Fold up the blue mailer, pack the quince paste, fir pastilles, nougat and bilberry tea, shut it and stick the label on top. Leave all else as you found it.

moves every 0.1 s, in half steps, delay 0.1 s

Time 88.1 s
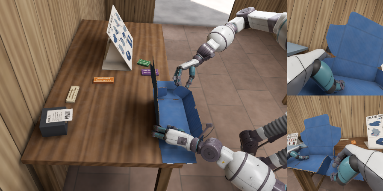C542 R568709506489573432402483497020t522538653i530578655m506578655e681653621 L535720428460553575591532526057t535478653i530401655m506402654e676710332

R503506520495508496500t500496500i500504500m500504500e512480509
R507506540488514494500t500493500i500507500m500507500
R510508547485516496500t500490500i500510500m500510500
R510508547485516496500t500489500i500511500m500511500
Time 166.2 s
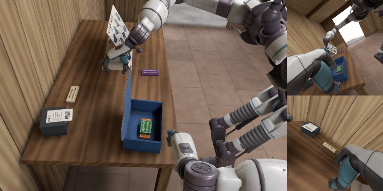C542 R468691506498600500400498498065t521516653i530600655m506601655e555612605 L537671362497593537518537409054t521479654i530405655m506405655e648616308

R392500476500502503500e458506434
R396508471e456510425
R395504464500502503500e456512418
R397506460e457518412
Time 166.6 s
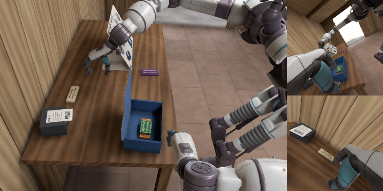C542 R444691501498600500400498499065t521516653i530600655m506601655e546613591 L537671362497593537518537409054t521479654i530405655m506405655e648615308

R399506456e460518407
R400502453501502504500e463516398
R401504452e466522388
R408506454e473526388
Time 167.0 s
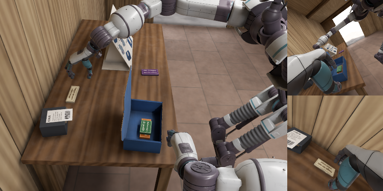C542 R422692492498600500400498500065t521516653i530600655m506601655e537617571 L537671362497593537518537409054t521479654i530405655m506405655e648615308

R444504469
R482502486
hold
hold
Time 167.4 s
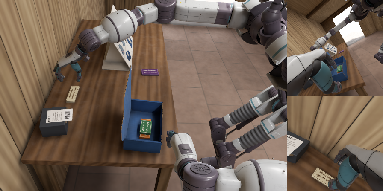C542 R412693487497600500400497500065t521516653i530600655m506601655e533620555 L536671361497593537518537409054t521479654i530405655m506405655e648615308

R498532504498502501500
R495564504500504500500
R498580504
R497570502e499534486
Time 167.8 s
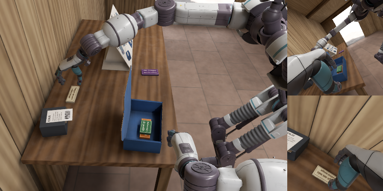C542 R412701488497600500400497501065t521516653i530600655m506601655e533624554 L537671361497593537518537409054t521479654i530405655m506405655e648615308

R501562502e500530487
R502550499e500526487
R500538500
R500528500
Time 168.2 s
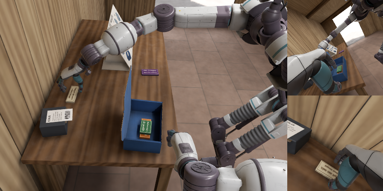C542 R412714489497600500400497502065t521516653i530600655m506601655e533631551 L537671362497593537518537409054t521479654i530405655m506405655e648616308

R500522500
R500520500
R500512500
hold
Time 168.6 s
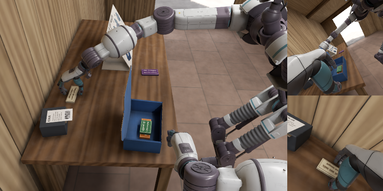C542 R412718489497600500400497502065t521515653i530600655m506601655e534634549 L537671362497593537518537409054t521479654i530405655m506405655e648616308

R500508500
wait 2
R500504500
R500502500t500502500i500498500m500498500
Rt500505500i500495500m500495500
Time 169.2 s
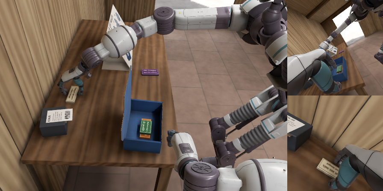C542 R412718489497600500400497502064t521516653i530600655m506601655e534634549 L537671362497593537518537409054t521479654i530405655m506405655e648616308

Rt500508500i500491500m500491500
Rt500512500i500490500m500490500
Rt500511500i500489500m500489500
Rt500510500i500495500m500495500
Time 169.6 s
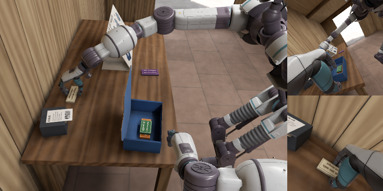C542 R412718489497600500400497501047t521523653i530590655m506591655e534634549 L537671362497593537518537409054t521479654i530405655m506405655e648616308

Rt500501500i500499500m500495500
Rt501511498i500493499m500497499
Rt502524494i500484496m500492497
Rt504535490i500478494m500489496
R498500501
R500488500t503535489i499476493m501487496
R500470500
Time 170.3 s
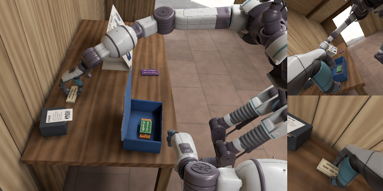C542 R412718489497600500400497502039t521527653i530586655m506587654e534634550 L537671362497593537518537409054t521479654i530405655m506405655e648616308

R500440500
R501418502e496450518
R505406504e498442524
R518412507e503448538
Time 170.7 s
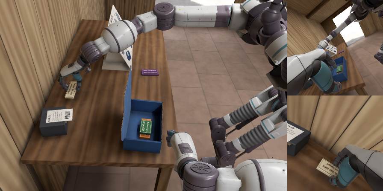C542 R412706489496600500400496502039t521528653i530586655m506587655e533628553 L537671362497593537518537409054t521479654i530405655m506405655e648616308

R548440521e514456572
R579466536e526460601
R596484545499498498500e534470612
R601492544e536482605
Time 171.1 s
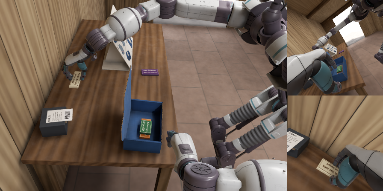C542 R422693493496600501400496502038t521528653i530586655m506587655e536617568 L537671361497593537518537409054t521479654i530405655m506405655e648615308

R604498542500498497500e540486597
R603498538e543484588
R602496533499498496500e543488580
R606500528e544494575
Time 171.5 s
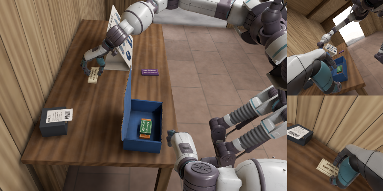C542 R444691502495600501400495500038t521528653i530586655m506587655e545613590 L537671362496593537518537409054t521479654i530405655m506405655e648615308

R610500523e542492566
R608492517e540488557
R611500512e537496550
R611500504e533496540
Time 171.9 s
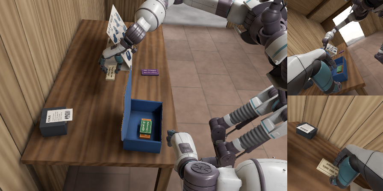C542 R467690507495600500400495499038t521528653i530586655m506587655e555612605 L537671362497593537518537409054t521479654i530405655m506405655e648615308

R609500498500502497500e527498532
R609498496e524498529
R611500492e521502524
R608496487500502497500e512498513
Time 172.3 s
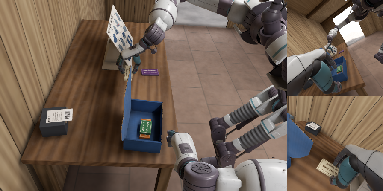C542 R491690507495600500400495500038t521528653i530586655m506587655e562612613 L537671362497593537518537409054t521479654i530405655m506405655e648616308

R604500472e496500495
R595500454502502499500e478504477
R574500429502502499500e452504443
R552500409502504499500e431502412
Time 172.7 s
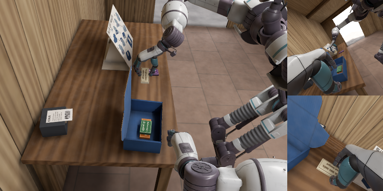C542 R513689501495600500400495502039t521528653i530586655m506587655e562612613 L537671362497593537518537409054t521479654i530405655m506405655e648615308

R526500395502504499500e424504392
R507502390e429508388
R497500390500502500500e437508382
R496500391501502502500e444508382
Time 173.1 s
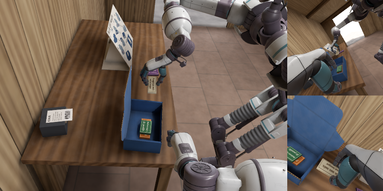C542 R520689480495600500400495504039t521528653i530586655m506587655e547613592 L537671361497593537518537409054t521479654i530405655m506405655e648615308

R494498392501502502500e453508380
R493500390500502503500e461508384
R493500390500504503500e468510387
R493498390e475510386
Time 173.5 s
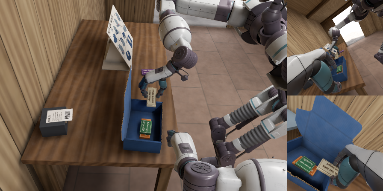C542 R519689456494600501400494506039t521528653i530586655m506587655e536615567 L537671362497593537518537409054t521479654i530405655m506405655e648615308

R494498392498502501500e482508389
R494500399500502503500e487506400
R496500438e495504436
R499498478
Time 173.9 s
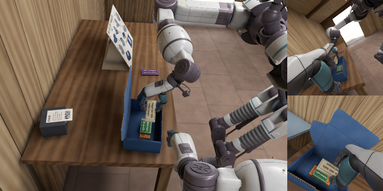C542 R517689433494600502401494509039t521528653i530586655m506587655e532617542 L537671362497593537518537409054t521479654i530405655m506405655e648616308

hold
hold
R500500503498500501500
hold
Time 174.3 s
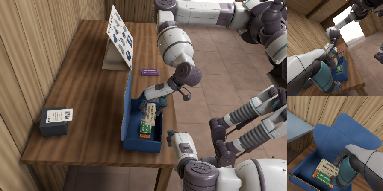C542 R517689430493600501401493509039t521528653i530586655m506587655e531617540 L537671362497593537518537409054t521479654i530405655m506405655e648615308

R496518501
R488548501499500498500
R482570503e501538502
R480574503500500497500e502536499
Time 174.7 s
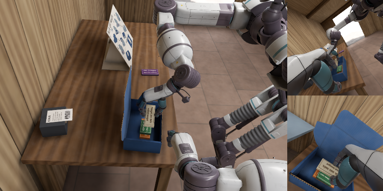C542 R516694430493600501401493509039t521528653i530586655m506587655e532620540 L537671361497593537518537409054t521479654i530405655m506405655e648615308

R486560501e502530499
R493540500499500498500e501522502
R498524501499500498500e501516502
R501522502499500498500e502516503
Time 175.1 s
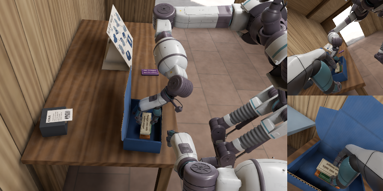C542 R513707430495600501400495509039t521528653i530586655m506587655e532627540 L536671361497593537518537409054t521479654i530405655m506405655e648616308

R500516500499500498500t502518496i500488497m500493498e501510502
R500508500t501500500i500499500m500499500e500502500
Rt500499500i500501500m500501500
hold
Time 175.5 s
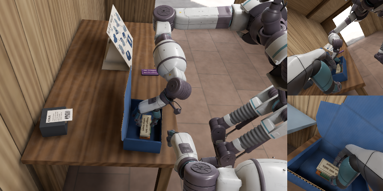C542 R513710431497600500400497509040t521526653i530586655m506587655e532629540 L537671362497593537518537409054t521479654i530405655m506405655e648616308

Rt500501500i500501500m500501500
Rt500500499i500501500m500501500
Rt500496500i500505500m500505500
Rt500493500i500509500m500509500
Rt500492500i500509499m500509499
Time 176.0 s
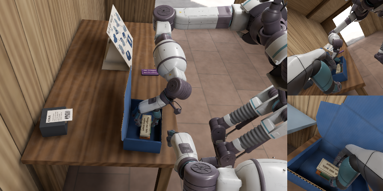C542 R513710431497600500400496509048t521523653i530591655m506591655e532629540 L537671362497593537518537409054t521479654i530405655m506405655e648616308

Rt500496500i500505500m500505500
hold
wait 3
R503472500500500503500
R507442500501500504500i500501499m500501499
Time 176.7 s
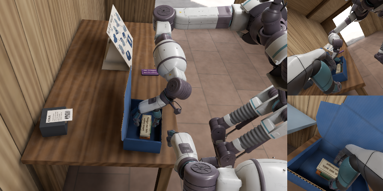C542 R513710431497600500400497509060t521518653i530598655m506598655e532629540 L537671362497593537518537409054t521479654i530405655m506405655e648616308

R515416504501498504500t500496500i500504499m500504499e497452510
R521410514501494502500t500493500i500508500m500508500e498440521
R518432544501482502500t500492500i500508500m500508500e504446565
R512464573500468500500e514462605
